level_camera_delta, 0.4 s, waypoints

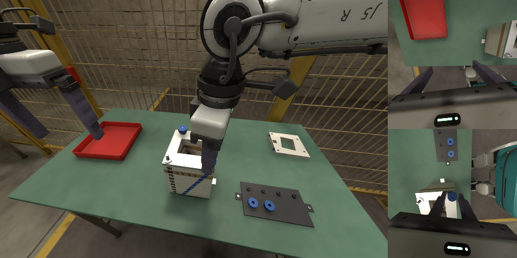R 39 265 188, 0 100 0, -37 0 -93, 40. L -294 206 224, 0 100 0, 100 0 -3, 128. Base. Head 1 41. Camera 472, 0 65 76, 100 0 0

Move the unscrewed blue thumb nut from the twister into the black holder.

R500500500500569500475 L500500500 B500500500
